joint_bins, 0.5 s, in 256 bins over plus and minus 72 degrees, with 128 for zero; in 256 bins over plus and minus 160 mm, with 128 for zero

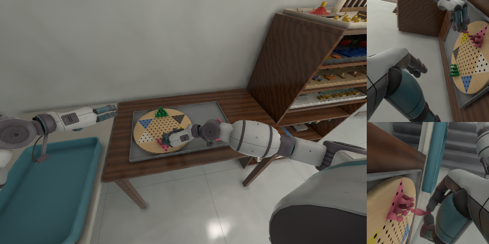R joints 36 58 -38 118 83 -21 -107, 638 -162 109, 87 23 -44, -26 97 0, 0, tips 25 43 133, 27 70 135, 9 56 78. L joints 63 51 -42 114 80 -40 -67, 730 112 266, 72 -24 -66, 12 97 -22, 119, tips 21 14 152, 30 -130 154, 6 -130 154. Torso joints 482. Base. Camera 187 -35 686, 62 -30 -72, -44 -90 0

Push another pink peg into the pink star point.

122 123 131 121 154 131 98 1 128 128 128 128 128 128 128 128 128 128 128 128 128 128 128 128 255 128 128 128 128 128 128 128 128 128 128 128 128 128
